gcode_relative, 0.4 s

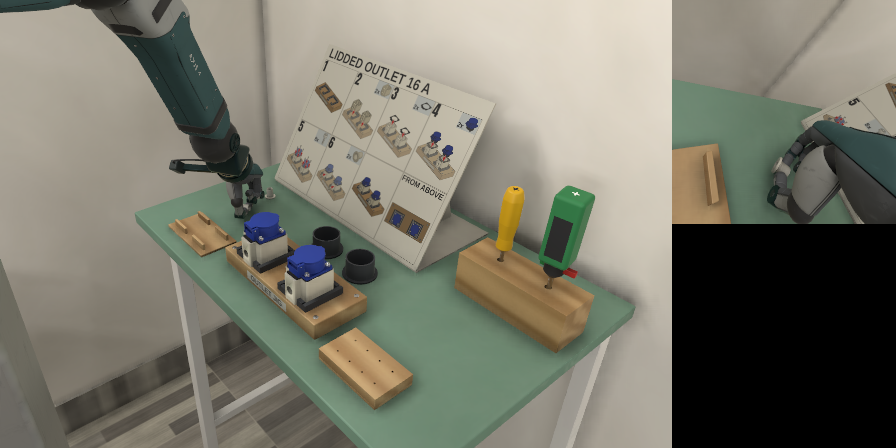R 529 -460 1, -2 -3 -100, 73 -68 0, 2, tips 18 33 107, 18 57 108, 7 43 71. Base. Camera -430 -175 608, 76 -37 -54, -44 -90 1

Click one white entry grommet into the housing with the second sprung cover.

G91 G1 X-0.7 Y-1.2 Z-0.4 A-5.0 B4.4 C8.7 S0.7
